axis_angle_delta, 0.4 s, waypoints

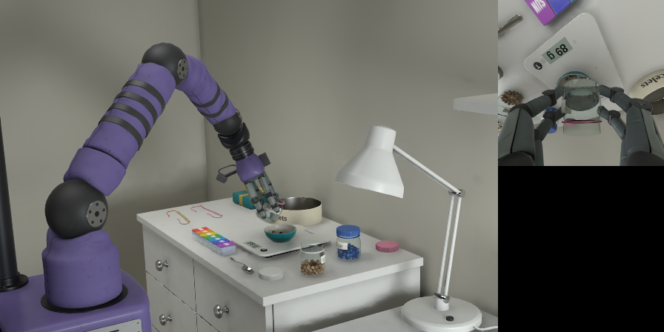R 622 263 924, 34 -19 -92, 49 87 0, 48, tips 19 -31 146, 18 33 146, -18 33 146, -18 -32 146. Camera -265 -1308 1426, 46 86 -21, 88 -48 -4

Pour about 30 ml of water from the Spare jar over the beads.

position: -3.1 0.3 -1.0; rotation: 0.48 0.88 -0.01 15.9; gripper: 3.3; thumb: 0.0 1.3 -0.3; index: 0.0 -1.9 -0.5; middle: 0.0 -2.0 -0.5; ring: 0.0 1.8 -0.5
